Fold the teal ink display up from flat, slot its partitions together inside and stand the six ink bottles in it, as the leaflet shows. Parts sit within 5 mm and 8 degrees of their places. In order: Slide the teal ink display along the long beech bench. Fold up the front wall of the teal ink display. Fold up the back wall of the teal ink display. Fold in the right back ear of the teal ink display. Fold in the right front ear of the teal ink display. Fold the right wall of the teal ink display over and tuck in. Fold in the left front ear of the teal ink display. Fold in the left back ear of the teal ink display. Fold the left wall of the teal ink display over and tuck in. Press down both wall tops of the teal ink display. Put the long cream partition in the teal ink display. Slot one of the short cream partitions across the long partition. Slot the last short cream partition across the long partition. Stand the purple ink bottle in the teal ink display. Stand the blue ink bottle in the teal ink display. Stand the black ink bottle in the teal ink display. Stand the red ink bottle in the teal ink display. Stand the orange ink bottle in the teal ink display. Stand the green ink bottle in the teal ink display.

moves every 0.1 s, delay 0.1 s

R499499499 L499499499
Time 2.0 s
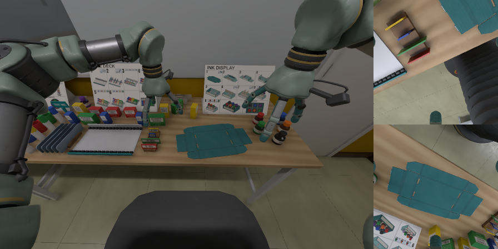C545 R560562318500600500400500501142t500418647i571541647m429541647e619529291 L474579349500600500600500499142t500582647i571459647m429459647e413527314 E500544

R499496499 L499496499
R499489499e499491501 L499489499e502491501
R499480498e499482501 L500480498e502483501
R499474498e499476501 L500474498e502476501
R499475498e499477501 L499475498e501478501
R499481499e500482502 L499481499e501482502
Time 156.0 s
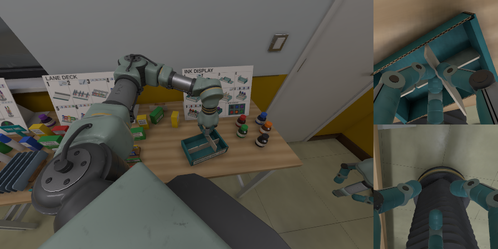C548 R622606277500600500476500403040t500472647i524514646m476514647e635546207 L525622346505600501592495538000t500510647i506496646m495496646e453550358 E539547

L500512499
L500508500
L500504500
L498502500
L498501499
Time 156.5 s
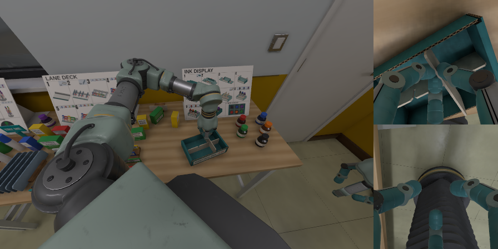C548 R622606277500600500476500403040t500472647i524514646m476514647e635546207 L525627346505600501592495538000t500510647i506496646m495496646e454553358 E539547

L498501498
L499501497t500486493i485509490m516510489
L500501498
L500501499
L500502500
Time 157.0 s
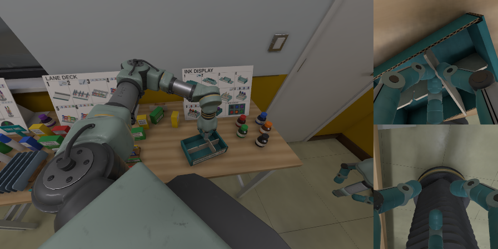C548 R622606277500600500476500403040t500472647i524514646m476514647e635546207 L525628346505600501592495538000t500509647i506496646m495496646e454554358 E539547

L499504500500498499500
L499507499500497499500
L498507499500496500500
L498506498500496500500
L499503499
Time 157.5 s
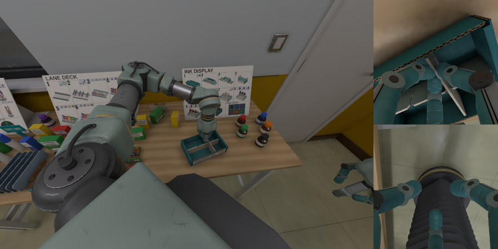C548 R622606277500600500476500403040t500472647i524514646m476514647e635546207 L525631346506600501591494542000t500509647i506496646m495496646e454556358 E539547

hold
hold
Lt500505499i502499500m497498500
hold
Lm496498500
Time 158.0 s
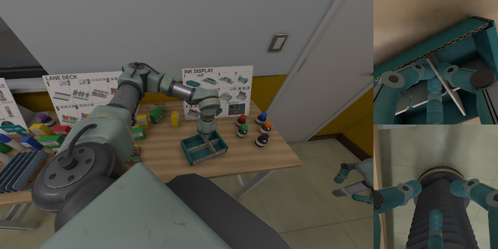C548 R622606277500600500476500403040t500472647i524514646m476514647e635546207 L525632346506600501590494543003t500512646i507495646m494495646e454556358 E539547

Lt500505499m499500500
Lt500506500i502501501m501501500
Lt500504501
Li502501502
Li500500501
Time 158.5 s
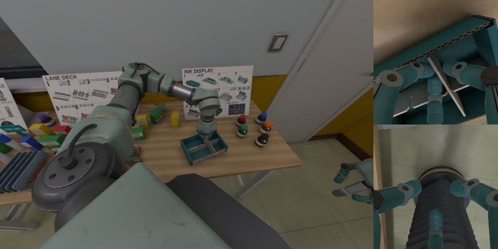C548 R622606277500600500476500403040t500472647i524514646m476514647e635546207 L525632346506600501590494543010t500519646i509495647m493495646e454556358 E539547

Li499500500
hold
Lt500499500i499500499m499500500
hold
Lt500499500
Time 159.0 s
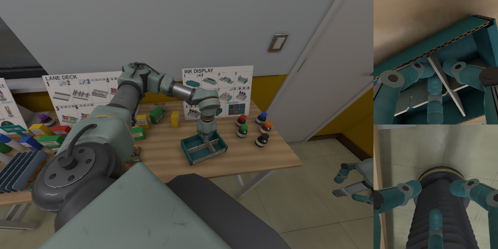C548 R622606277500600500476500403040t500472647i524514646m476514647e635546207 L525632346506600501590494543009t500518647i509496647m493495646e454556358 E539547

hold
L498496499
L498493498
L498486498
L499479499
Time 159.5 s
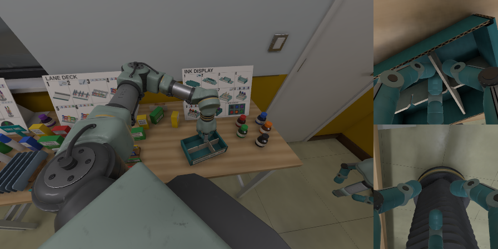C548 R622606277500600500476500403040t500472647i524514646m476514647e635546207 L524631346506600501590494543008t500518647i508496647m492495646e453556358 E539547

L499465500
L496454503500498500500
L483452513500493500500m499500500
L468459525499486500500
L453475536499480501500
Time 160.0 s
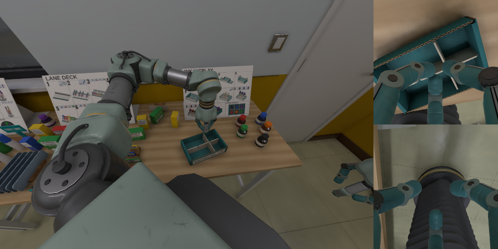C548 R621606277500600500476500403040t500472647i524514646m476514647e634546207 L521614349506600502588494548009t500518647i508495647m492495646e449547358 E539547

L445489543499477501500
L441498546499475501500
L440499547499475500500e455503484
L440499547499475500500e461503484
L441498546499475500500e468502485
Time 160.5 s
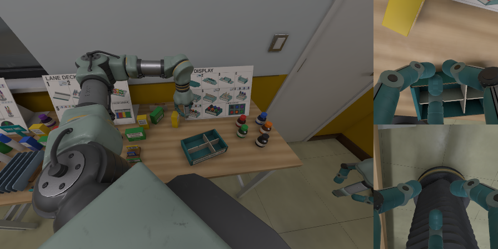C548 R622606277500600500476500403040t500472647i524514646m476514647e635546207 L496610370505600501564496577009t500518647i508495647m491495646e426547351 E539547

L441499546499475501500
L441498546500475501500
L441498546500475501500
L441498546500475500500
L441499546500475500500
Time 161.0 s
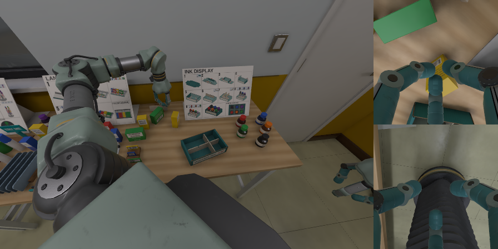C548 R622606277500600500476500403040t500472647i524514646m476514647e635546207 L468610392504600501528497596009t500518647i508495647m491495646e413548345 E539547

L444501544500476500500
L455512535500480501500
L469524524500486501500
L484533512501493501500
L494533504
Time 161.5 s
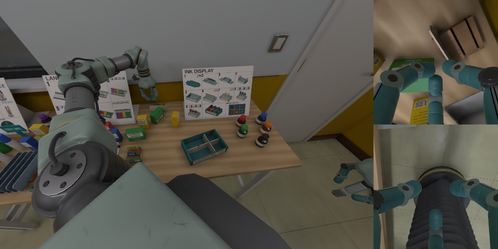C548 R622606277500600500476500403040t500472647i524514646m476514647e635546207 L447616409504600501496499600009t500518647i508495647m491495646e413550345 E539547

L499522499
hold
L501500498
hold
hold
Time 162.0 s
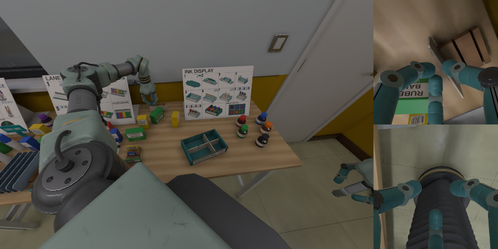C548 R622606277500600500476500403040t500472647i524514646m476514647e635546207 L446624410504600502495498600009t500518647i508495647m491495646e414554345 E539547

hold
hold
L501497498
hold
L501497498
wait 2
L500504498500499500500
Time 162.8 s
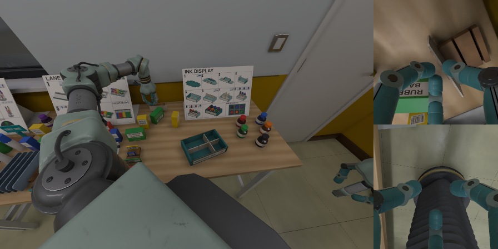C548 R622606277500600500476500403040t500472647i524514646m476514647e635546207 L446623410504600502495498600009t500518647i508495647m491495646e414554345 E539547

L500510499
L500512499
L501511499
L501510498
L500510498
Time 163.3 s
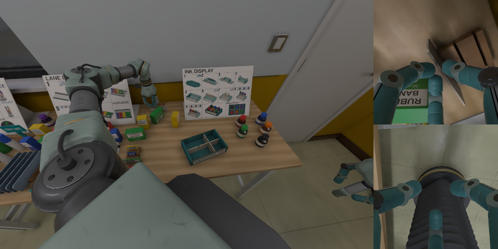C548 R622606277500600500476500403040t500472647i524514646m476514647e635546207 L446628410504600502494498600009t500518647i508495647m491495646e414555346 E539547

L499506498
hold
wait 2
Lt500495500i495502500m504502500
L501497498
L501491498t500495500i496502500m504503500
